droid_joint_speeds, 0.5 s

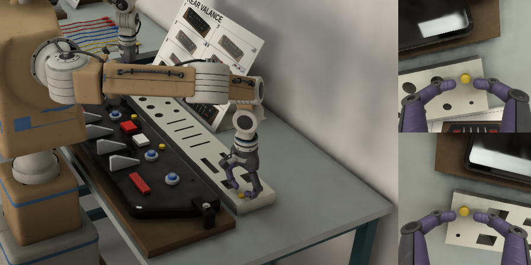R joints 94 36 -122 76 -61 10 32, 446 -360 25, 0 0 -100, -17 99 0, 26, tips 0 -21 130, 0 21 131. L joints 95 35 -124 76 -60 11 32, 446 358 25, 0 0 -100, 17 99 0, 26, tips 0 22 130, 0 -21 131. Torso joints 533. Base. Camera -352 -1444 1031, 44 73 -52, 87 -50 4

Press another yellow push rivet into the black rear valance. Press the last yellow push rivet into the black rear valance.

[-0.09, -0.03, -0.01, -0.08, 0.06, -0.02, -0.02, 0.88, 0.000, 0.008, 0.000, 0.000, -0.010, 0.000, -0.09, -0.03, -0.01, -0.08, 0.06, -0.01, -0.03, 0.87, 0.000, -0.010, 0.000, 0.000, 0.010, 0.000, 0.000, 0.000, 0.000, 0.000]
